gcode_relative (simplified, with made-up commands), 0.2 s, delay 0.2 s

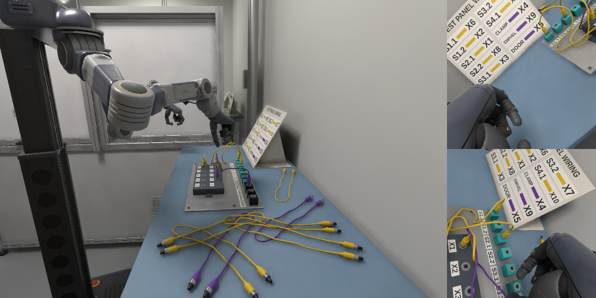R 512 -185 178, 2 0 -100, 88 48 2, 9, tips 15 30 124, 15 64 125, 7 43 74, -10 40 66, -21 39 60. L 420 291 175, 0 0 -100, -91 42 0, 10, tips 17 -30 106, 18 -65 108, 6 -44 74, -10 -40 66, -21 -39 60. Base. Camera 190 -1059 405, 34 90 -26, 93 -36 -1

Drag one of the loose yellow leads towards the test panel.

T1 G91 G1 X-28.6 Y-31.8 Z-0.9 A0.3 B0.0 C-1.0 S9.5
T2 G91 G1 X0.0 Y0.0 Z0.0 A0.0 B0.0 C0.0 S9.9
